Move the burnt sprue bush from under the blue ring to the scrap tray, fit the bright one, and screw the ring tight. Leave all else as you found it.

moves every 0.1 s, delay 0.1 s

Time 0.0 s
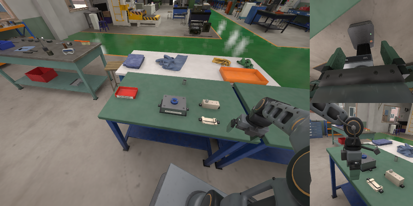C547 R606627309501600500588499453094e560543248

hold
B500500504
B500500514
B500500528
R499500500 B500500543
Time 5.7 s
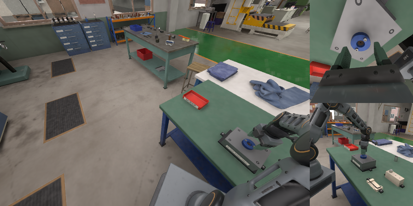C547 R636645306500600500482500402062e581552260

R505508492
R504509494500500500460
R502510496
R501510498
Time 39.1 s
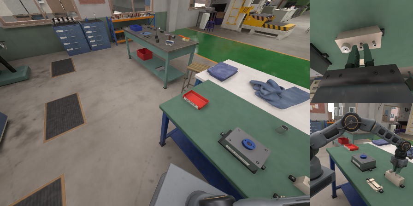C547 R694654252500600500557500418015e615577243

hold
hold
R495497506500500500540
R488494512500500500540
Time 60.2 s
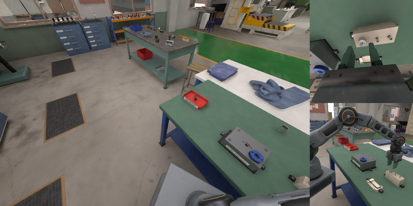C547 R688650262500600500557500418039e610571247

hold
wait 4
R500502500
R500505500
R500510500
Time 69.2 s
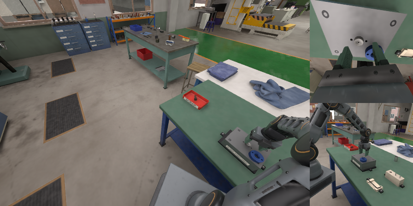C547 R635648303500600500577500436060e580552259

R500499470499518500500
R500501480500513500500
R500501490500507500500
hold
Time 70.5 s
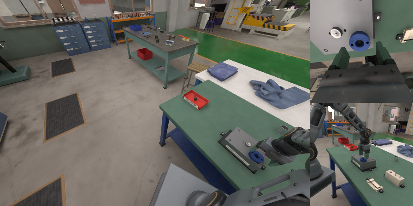C547 R635647289500600500557500418072e577548253

R500510500
R500513501
R500515501
R500515500
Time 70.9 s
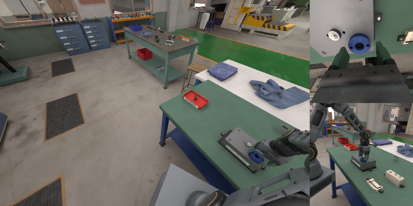C547 R635651289500600500557500418072e579549254

R500511500
R500507500
hold
R500501500
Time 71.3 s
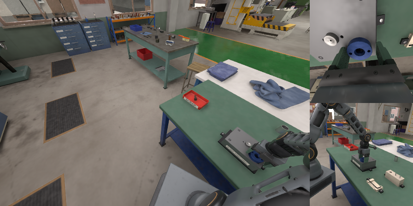C547 R635655289500600500557500418072e582551255

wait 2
R500500500500500500460
R500500500500500500460
R500500500500500500460
hold
R500500500500500500460
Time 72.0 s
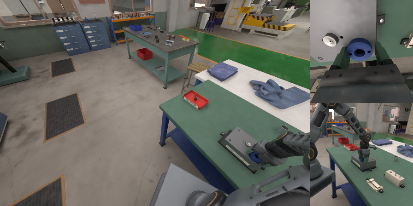C547 R635656289500600500557500418062e582551255

R500500500500500500490
R500500500500500500490
R500500500500500500490
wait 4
R500497500
R500493500
R501486501
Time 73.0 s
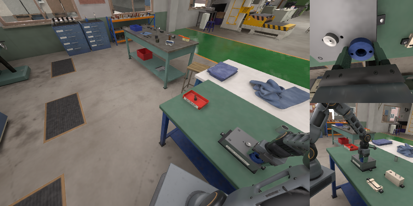C547 R635656289500600500557500418059e581551255

R500482503
R500482510
R499486519
R499493530
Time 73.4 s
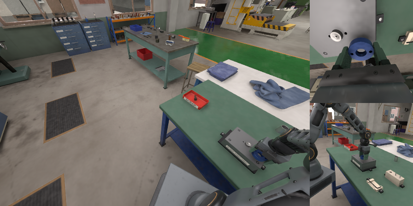C547 R635650290500600500557500418059e579549254

R498500536
R499505530
R499508519
R500507509
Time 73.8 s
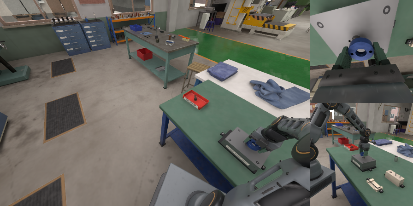C547 R634648303500600499557499418059e581552260

R500505503
R500503500
hold
hold
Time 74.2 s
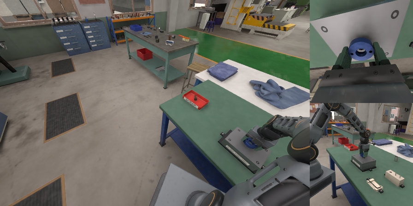C547 R634651306500600500557500418059e582553262

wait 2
R500501500
R500503500
R499504500
R499505500
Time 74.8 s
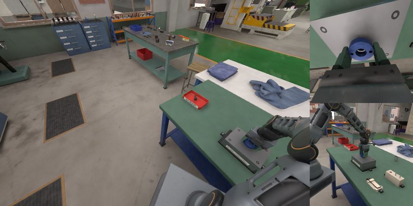C547 R634652306500600500557500418059e582554263

R500505500
R500505500
R500505500
R500504500
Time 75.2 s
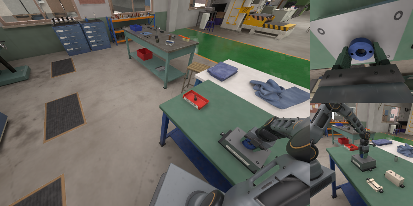C547 R634655306500600500557500418059e583554263

R500502500
R500501500
hold
hold
R500499500
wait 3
R500500500500500500510
R500500500500500500508
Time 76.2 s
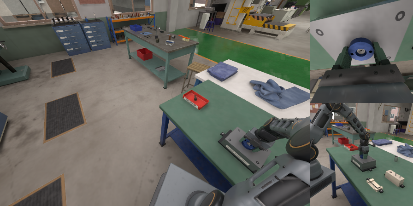C547 R634656306500600500557500418059e584555264

hold
hold
hold
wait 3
R500494500
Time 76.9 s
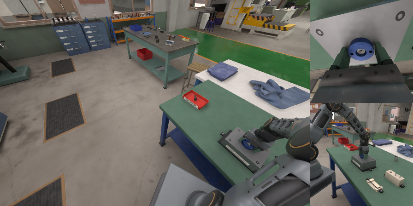C547 R634656306500600500557500418067e584555264

R500488500
R500484500
R500485500
R500490500
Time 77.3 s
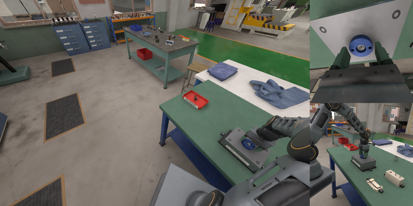C547 R634652307500600500557500418067e582553262

hold
hold
hold
R506500494500500500460
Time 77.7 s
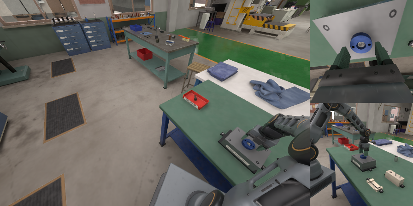C547 R634649306500600500557500418067e581553262

R514500488500500500460
R525499478500500500460
R534499471500500500460
R539499466500500500463
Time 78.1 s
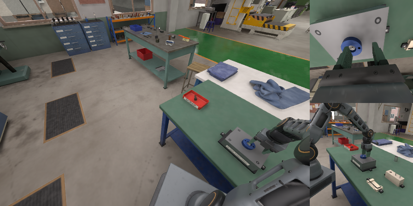C547 R642649300500600500557500418050e584553260

R541499464
R542499463500500500500
R542499463
R542499463
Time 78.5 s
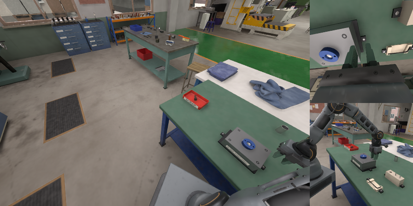C547 R660648285500600500557500418020e592556255

R542499464
R542499463
R541499464
R539500464
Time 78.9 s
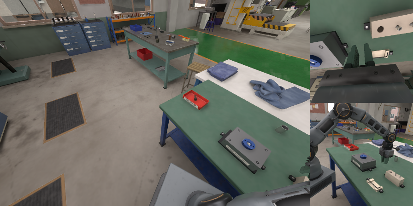C547 R675648271500600500557500418017e602563250

R537502466
R532505468
R526509471
R520511474
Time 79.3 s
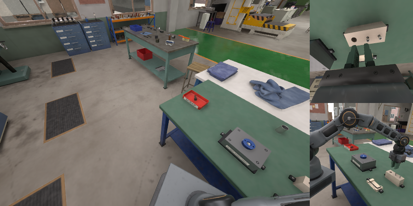C547 R692649255499600500557500418017e612573245

R516511477
R512509483
R508506488
R504503495
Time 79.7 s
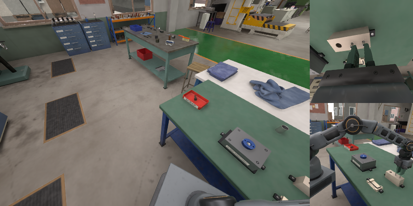C547 R699653246500600500557500418017e618580241

R501501498
hold
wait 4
R500502501
R500505501
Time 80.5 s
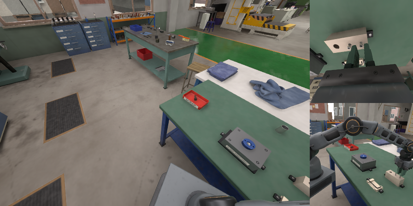C547 R699654245500600500557500418017e619581240

R500509501
R500511500
R500510500
R500508500
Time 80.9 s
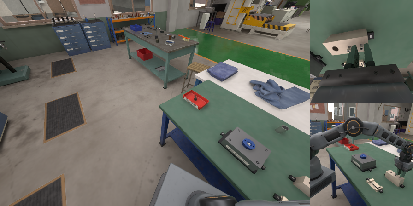C547 R699657245500600500557500418017e619583240

hold
hold
hold
R500500500500500500483
hold
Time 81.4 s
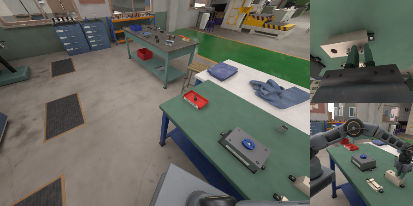C547 R699659245500600500557500418017e620583240

hold
hold
hold
hold
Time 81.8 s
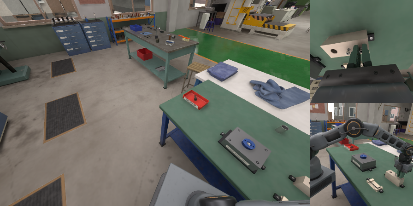C547 R699659245500600500557500418009e620584240

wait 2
R500495500
R500489500
R500480500
R499474501
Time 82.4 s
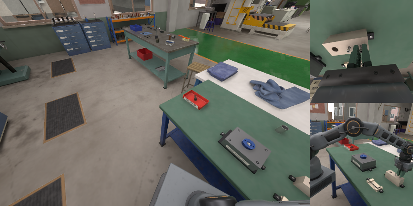C547 R699656245500600500557500418009e619583240

R493473506
R484477512
R473483520
R464488526
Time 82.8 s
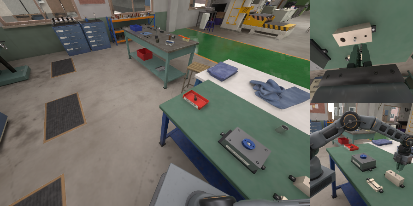C547 R695645249500600500557500418009e615576241

R459491529
R458492530
R458493531
R457493532
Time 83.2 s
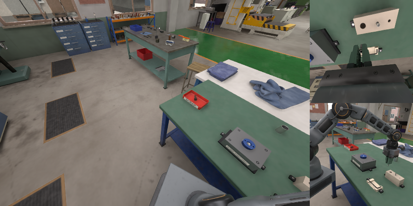C547 R680642259500600500557499418009e603562245

R458493532
R459493532
R461494535
R464497538
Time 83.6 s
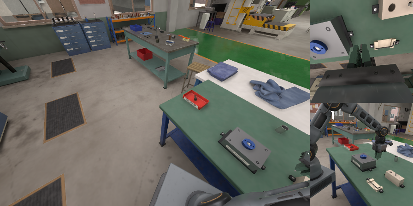C547 R659639274500600500557499418009e590554249

R467499541
R470501541
R474503538
R478506533
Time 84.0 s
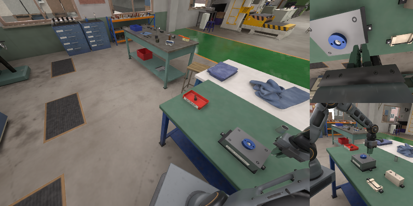C547 R647639289500600500557499418009e582551253

R484508525
R488509518
R492508511
R496505506
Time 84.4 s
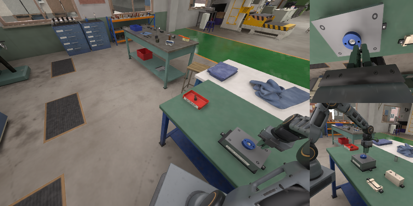C547 R639642301500600500557500418009e581551258

R498503503
hold
hold
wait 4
R500501500
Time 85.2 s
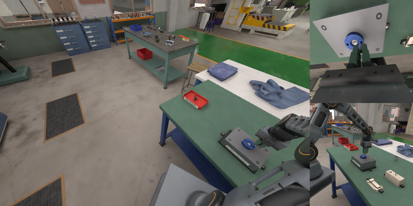C547 R638644302500600500557500418009e581551259

R499503499
R499505499
R500505499
R500505500
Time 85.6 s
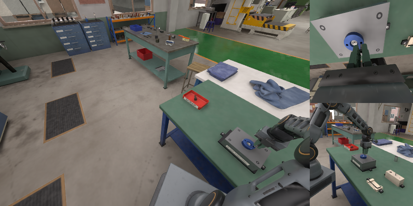C547 R638645302500600500557500418009e581552259

R500506500
R500506500
R500505500
R500505500
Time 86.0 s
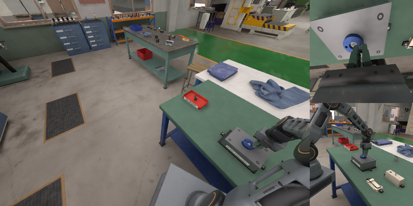C547 R638648302500600500557500418009e582552259

R500505500
R500505500
R500506500
R500506500
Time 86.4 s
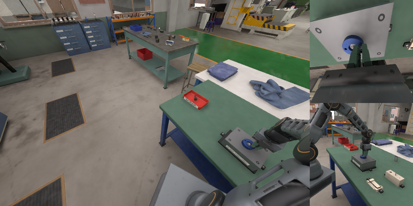C547 R638650302500600500557500418009e583553260

R500506500
R500504500
hold
hold
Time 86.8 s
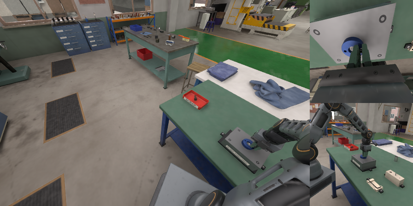C547 R638651302500600500557500418009e584554261

R500500500
hold
hold
hold
R500500500500500500510
R500500500500500500507
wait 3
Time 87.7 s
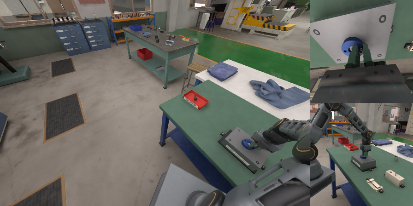C547 R638651302500600500557500418013e584554261

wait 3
R500496500
R500492499
R501485499
R504481497
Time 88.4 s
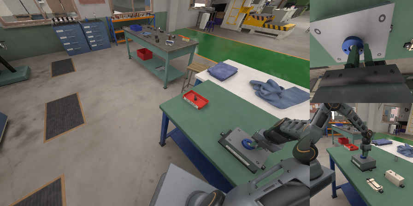C547 R638650302500600500557500418016e583553260

R512484491
R521490483
R531497475
R537501471
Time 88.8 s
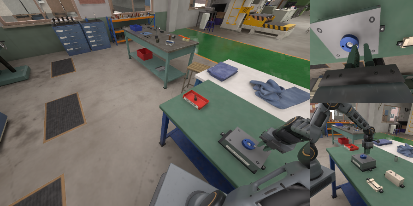C547 R642644299500600500557500418016e583552257

R540504469
R540505468
R540504468
R540504468
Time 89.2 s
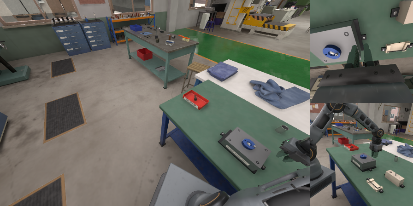C547 R659644285500600500557500418016e592556254

R540505468
R539505468
R537505469
R534506470
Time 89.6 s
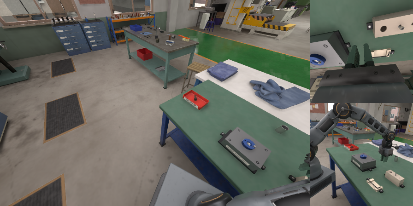C547 R676646272499600500557500418016e603564251

R528509472
R522511474
R518511477
R515510479
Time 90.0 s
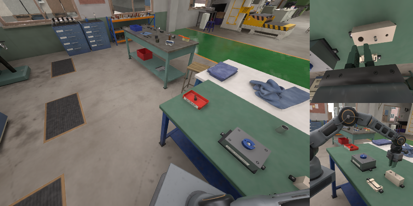C547 R689650260499600500557500418016e611572246

R511509484
R507506490
R503502495
hold
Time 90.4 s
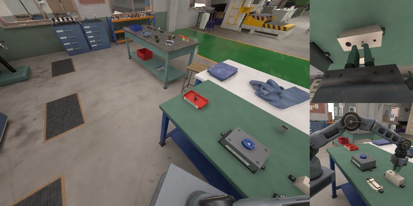C547 R694653253500600500557500418016e615577243

R500500500
hold
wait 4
R500502500
R500505500
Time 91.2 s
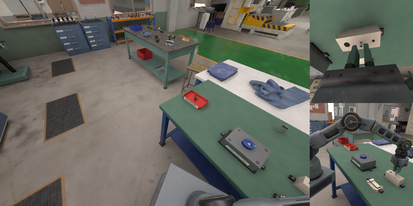C547 R694653252500600500557500418016e615577243

R499510500
R499512500
R500510500
R500507500
